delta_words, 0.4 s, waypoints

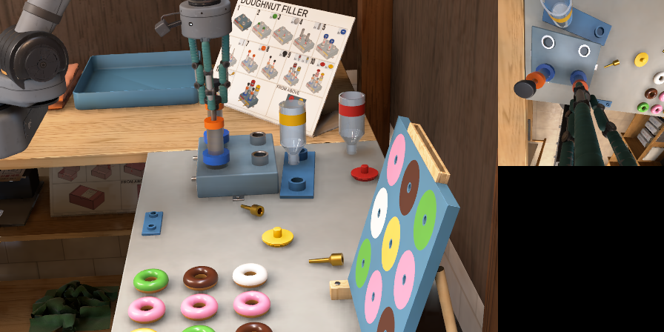R -100 566 1603, 2 100 0, 84 -1 -55, 34. Camera 764, -2 41 91, 100 4 0

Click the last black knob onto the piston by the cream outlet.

R left 2 down 4 tipleft 1 open 39
